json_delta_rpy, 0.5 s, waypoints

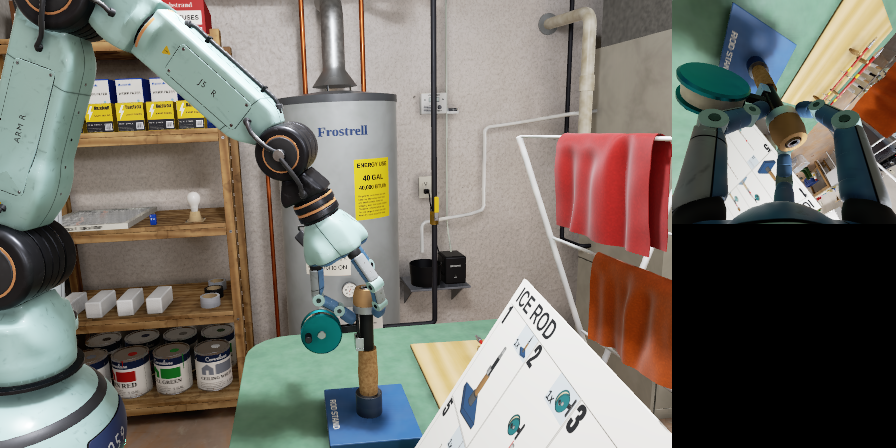R 486 -68 1065, 40 -2 -92, 91 -6 40, 34, tips 0 -27 146, 21 11 146, -20 12 146. Base. Camera 374 -742 1319, 11 98 -19, 99 -11 -4

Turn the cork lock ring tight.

{"arm": {"position": {"x": -1.1, "y": -0.5, "z": -0.2}, "rotation": {"roll": 0.1, "pitch": 0.0, "yaw": -19.4}, "grip": 0.11, "thumb": {"thumb_x": 0.0, "thumb_y": 8.3, "thumb_z": -2.6}, "index": {"index_x": -15.6, "index_y": -7.1, "index_z": -7.1}, "middle": {"middle_x": 13.1, "middle_y": -8.1, "middle_z": -6.1}}, "base": {"forward": 0.0, "left": 0.1, "turn_left": 0.0}}
